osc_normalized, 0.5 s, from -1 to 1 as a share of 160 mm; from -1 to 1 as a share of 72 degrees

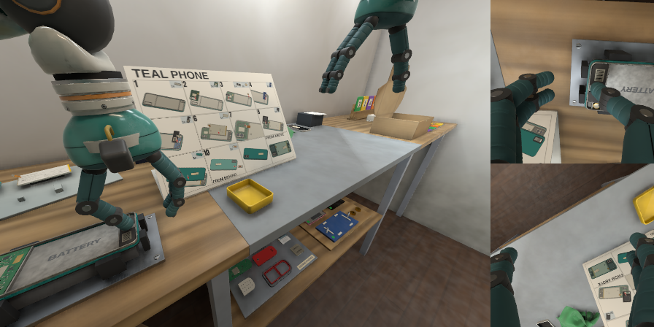R 510 -282 230, 0 0 -100, 0 100 0, 126, tips 0 -75 146, 12 74 147, -12 74 147. L 407 107 57, 3 -5 -100, -43 90 -6, 42, tips 0 30 146, 12 -29 147, -12 -29 147. Base. Camera 199 -12 227, 90 -12 -43, -13 -99 0

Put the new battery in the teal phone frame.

[0.000, 0.000, 0.000, 0.000, 0.000, 0.000, -1.00, 0.000, 0.000, 0.000, 0.000, 0.000, 0.000, 0.000, 0.000, 0.000, 0.211, 0.442, 0.140, 0.003, 0.005, -0.243, -0.08, 0.000, 0.049, -0.004, 0.000, -0.056, 0.000, 0.000, -0.056, 0.000, 0.000, 0.000, 0.000]
